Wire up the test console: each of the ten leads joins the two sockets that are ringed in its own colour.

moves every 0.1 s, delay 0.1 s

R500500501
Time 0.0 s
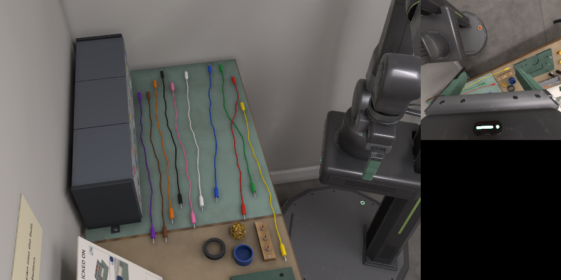C550 R582702408500600500477500403110e615628493

B503496500
B510485500
B518473500
B521467500
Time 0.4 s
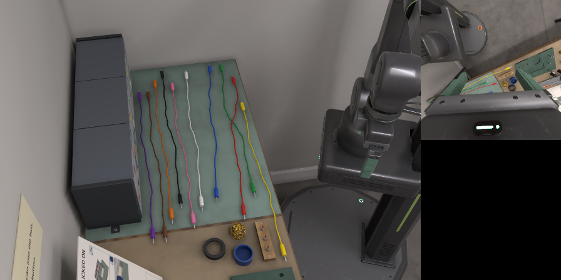C550 R580702414500600500478500403110e612628500

R498499503 B519471500
B511484500
hold
hold
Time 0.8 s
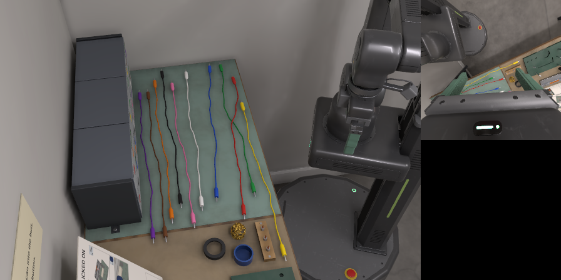C550 R575702425500600500478500403110e609628509

hold
hold
hold
hold
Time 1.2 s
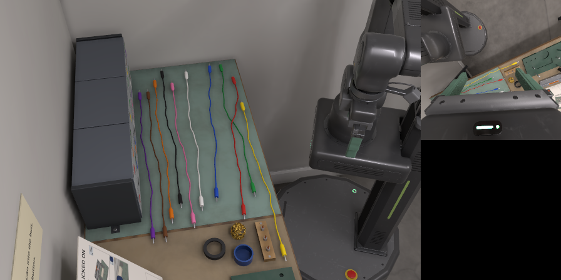C550 R576702424500600500478500403110e609628508

hold
hold
R500504501e500505500
R500512501e500512500
R500519501e500518500
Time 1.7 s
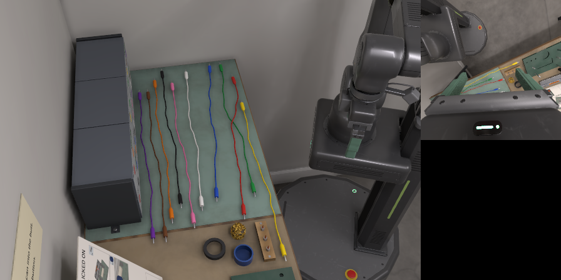C550 R576704424500600500478500403110e609629509

R499524501e500520499
R499524501e500521499
R500522501e500521500
R500521501e500521500
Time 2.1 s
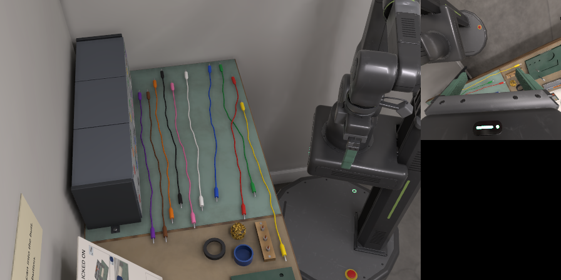C550 R576714424500600500477500403110e609637508

R500521501e500521500
R499520500e500521500
R500520500e500521500
R500519501e500521500
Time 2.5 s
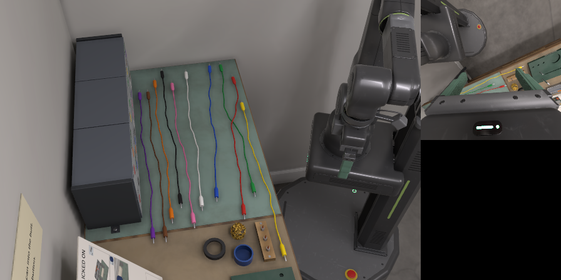C550 R576723424500600500478500403110e609646508

R500514501e500521501
R499506501e500513501
hold
hold
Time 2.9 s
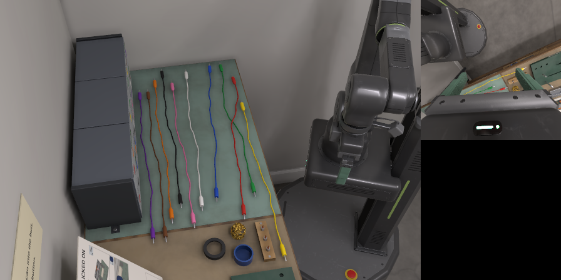C550 R576728424500600500478500403110e609655509

hold
hold
R487499511501498503500
R472498523501497506500
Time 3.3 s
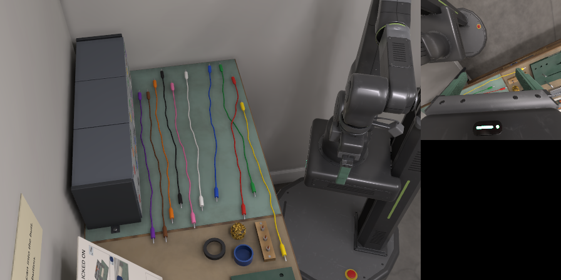C550 R575728424499600500478500402110e609654509

R460496532501496509500
R454495537502495510500
R451495539502494511500
R451495539502494512500
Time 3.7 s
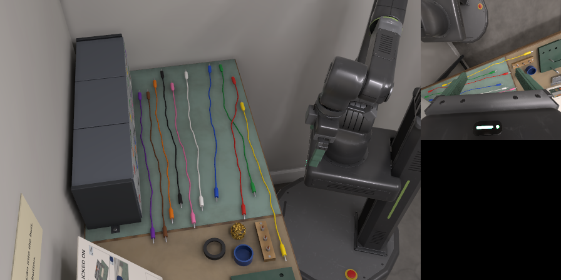C550 R555726440485599502486499401110e614655515

R451495540502494512500
R450495539502494512500
R450494539501494512500
R451494539501494512500
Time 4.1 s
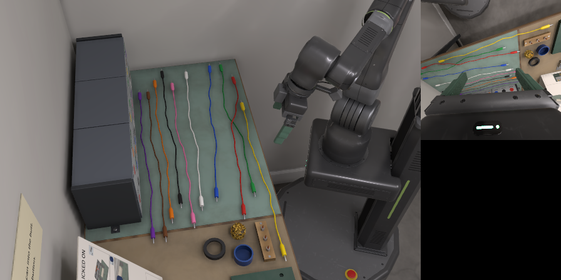C550 R534724456468595501495499400110e620656516

R451494539501495512500
R450494538501495512500
R450494538500494512500
R451494538500494512500
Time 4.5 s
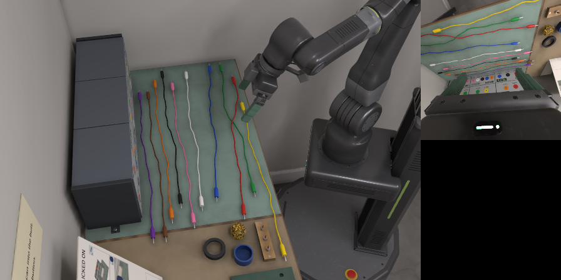C550 R512721472453588497504499400110e623656510

R451494538500495512500
R451494538500495512500
R451493538499494512500
R452493536499495512500
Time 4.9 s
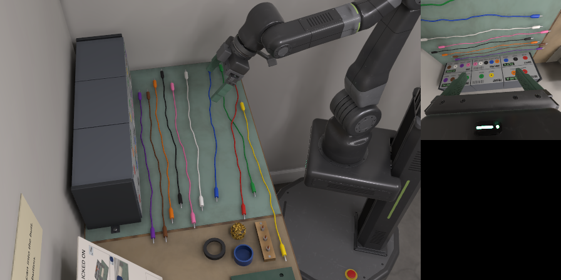C550 R494719487441580493512499401110e619655504

R461495530499496510500
R472496522499497507500
R485497512500499504500
hold
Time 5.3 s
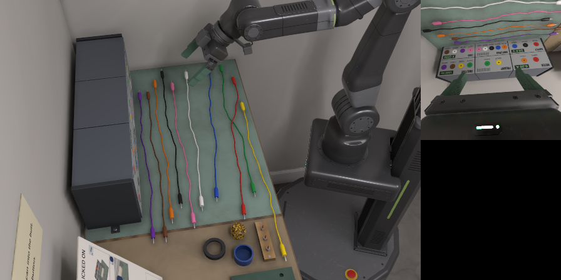C550 R479717498432572487517499402110e610654500

hold
hold
hold
hold
R495508509500508499491
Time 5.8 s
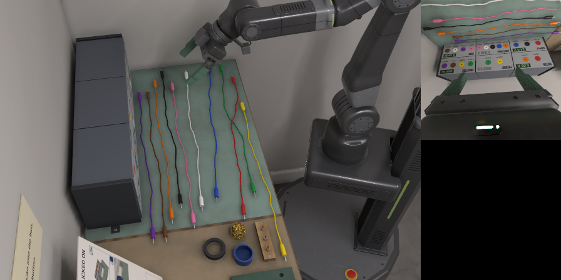C550 R478717498432572488517500401110e609654500

R488518519500516498476
R483527526500523497500
R481530530500527496461
R481531532499529496500
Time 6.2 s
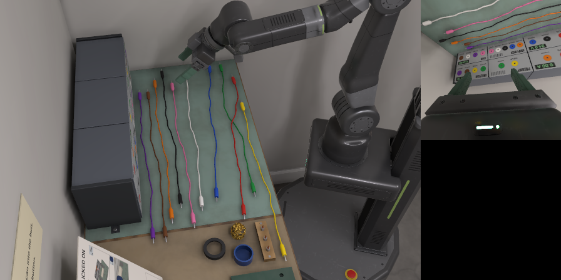C550 R473725507434575506491500400078e601654499

R481532533499529496486
R482532532499529496500
R482532531498529497486
R483531531498530497500
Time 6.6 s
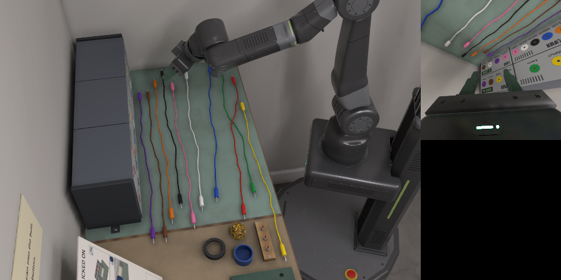C550 R464740520447579531450500414047e582657497

R484531531498530497486
R483532530497529498500
R483533530496529498492
R481535532496529498500
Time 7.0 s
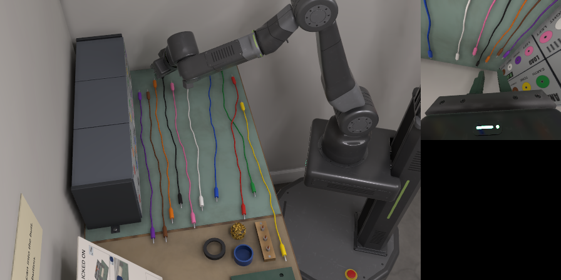C550 R456754534468583546417500444021e560665497

R481536532496527498500
R484531527496522499500
R488523521497515500500
R494512511499508500500
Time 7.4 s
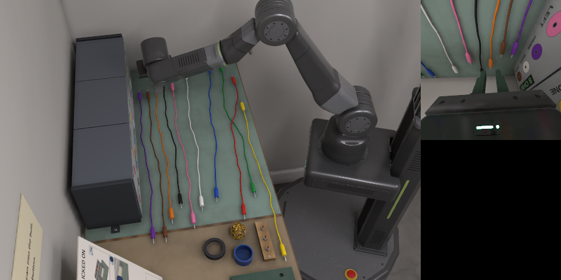C550 R448768546489586549403500478021e539679501

hold
hold
hold
hold
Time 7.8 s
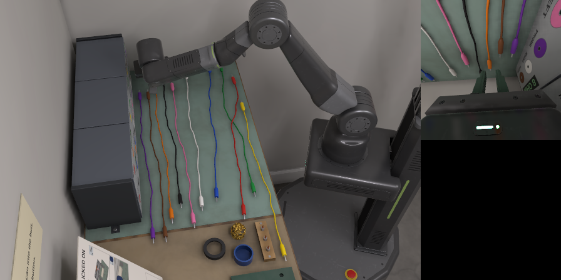C550 R447770548491587549402500482021e534682502

R501499500
R501498500
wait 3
R502508503
R502517506500501500500
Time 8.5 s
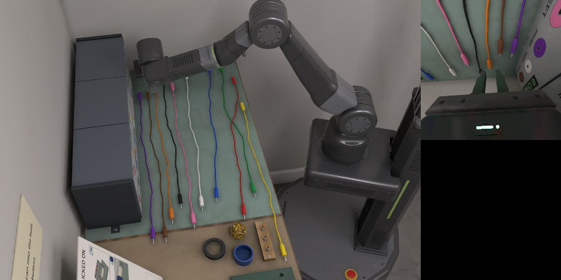C550 R447770548491587549402500482021e535682502

R501521507
R501518506500501500500
R501512503
R501506501
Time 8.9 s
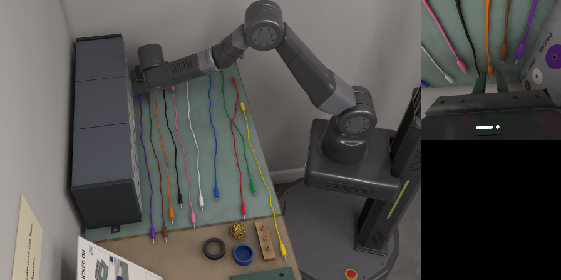C550 R447778551492587549401500483021e532685504

R501502500
hold
R501500500500500500479
hold
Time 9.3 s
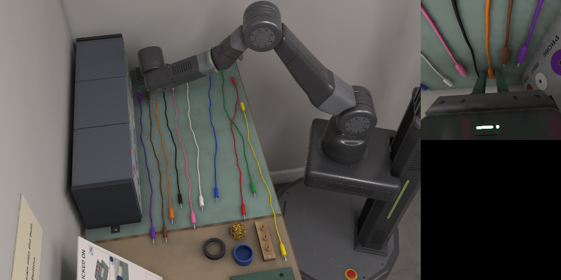C550 R447780551492587549401500483021e531686504

hold
hold
hold
hold
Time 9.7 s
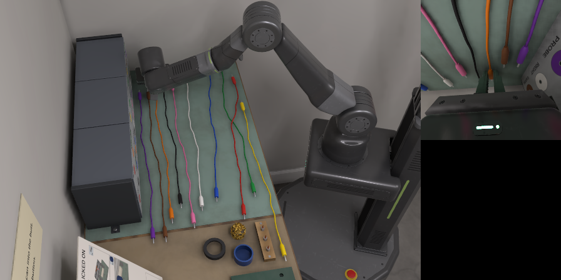C550 R447780551492587549401500483011e531686504

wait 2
R501486495500497500500
R502472488500492500500
R505465474500485500500
R508467461500478500500
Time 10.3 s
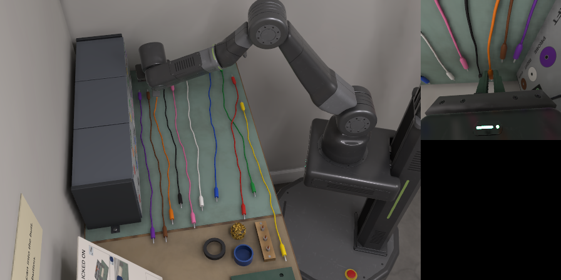C550 R448773547488587548403500475010e534682503

R510474451500474500500
R512483446499472500500
R513490443499471500500
R513493442499470500500
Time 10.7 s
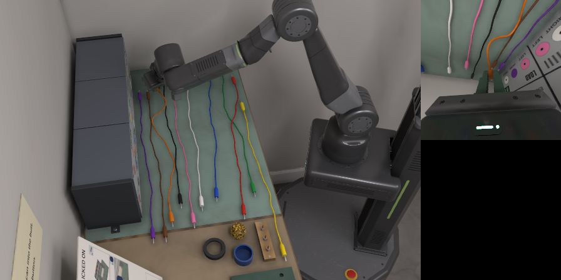C550 R452763525470587540421500439010e549671496

R513497442499470500500
R514500442500471500500
R514503442500471500500
R513505443499471500500
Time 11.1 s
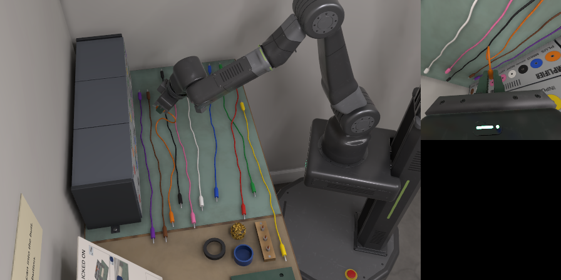C550 R458762500456586523455501411010e561665490

R509507445499471500500
R502510449499471500500
R489512461499475500500
R477513475499479500500
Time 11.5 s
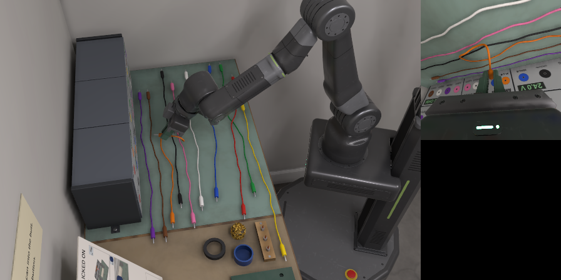C550 R460766477450587502496500400010e566663486

R476511487500485500500
R482507495500491500500
R491502499
R498500501500499500500
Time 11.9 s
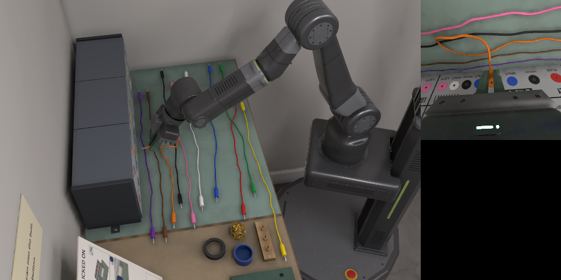C550 R451771471451587492516500401010e557668483

hold
R501499501
hold
hold
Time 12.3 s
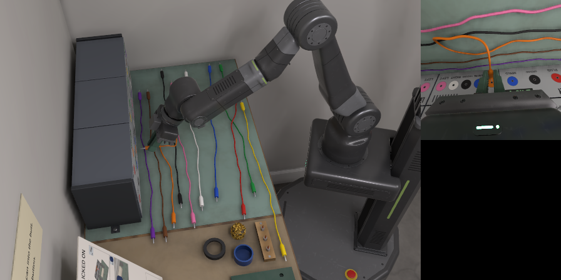C550 R451770471451587492516500401010e556668483

hold
hold
hold
hold
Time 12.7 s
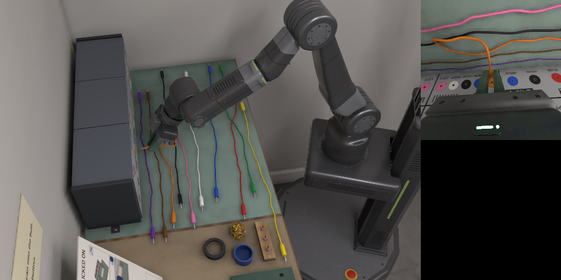C550 R451770471451587492516500401010e556668483

hold
R497499501
R492499500
R489499499
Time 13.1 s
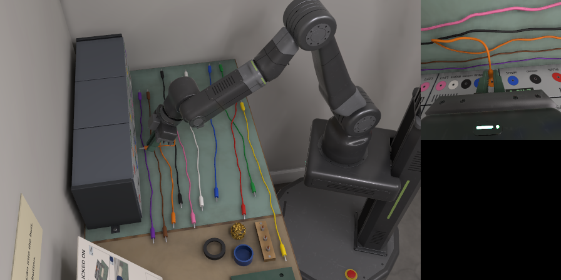C550 R450770471451587492516500401010e556668483

R489499499
R494499499
hold
hold
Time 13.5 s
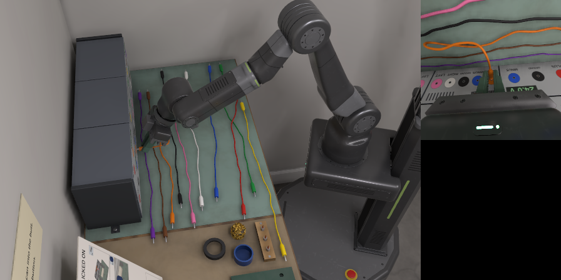C550 R446771471451587492516500401010e553670483

hold
hold
hold
R489500499
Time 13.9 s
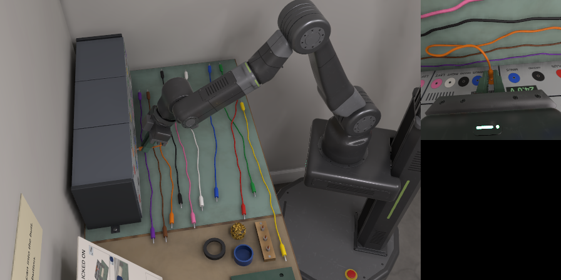C550 R446771471451587492516500401010e553670483

R480501498
R483501498
R488500499
hold
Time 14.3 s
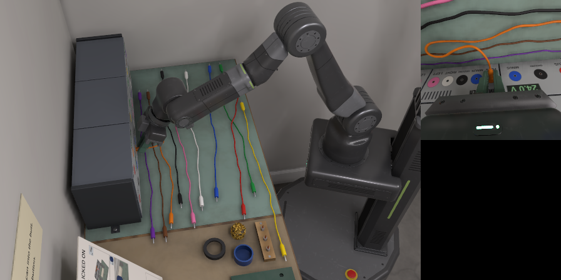C550 R444771470453588493516500401010e550672482

hold
hold
hold
R496499500
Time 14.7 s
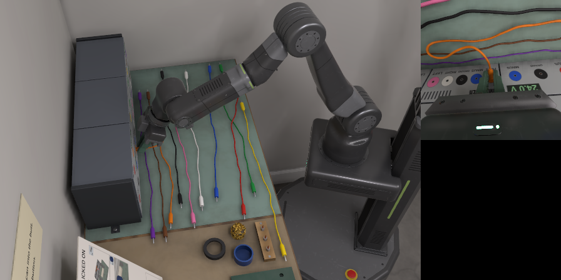C550 R443771470453588493516500401010e549672482

R501498501499500503511
R502498501
hold
hold
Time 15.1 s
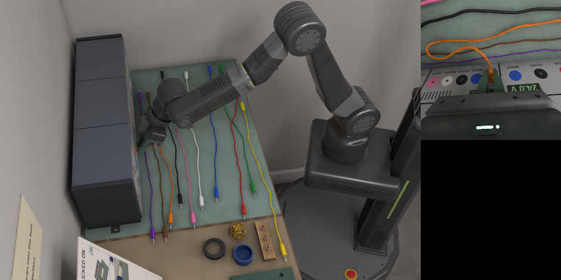C550 R443771470452587492516500401016e550672482

hold
hold
hold
hold
R502499501
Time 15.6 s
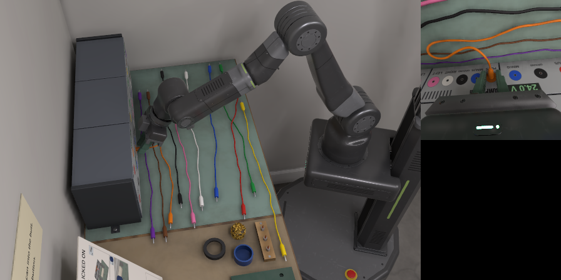C550 R443771470451587492516500401021e551671482

hold
hold
hold
R512485502500502500500
R522472507500505500500
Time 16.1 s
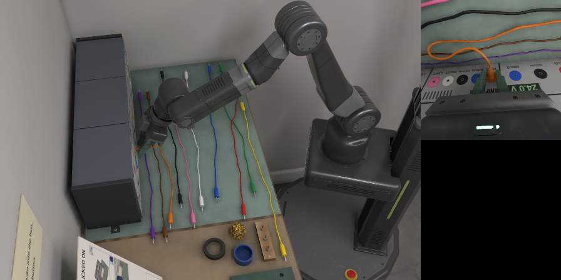C550 R444771470451587492516500401021e551671482

R525470523500513501500
R519478540500522500500
R511489550500526500500
R505497553500528500500
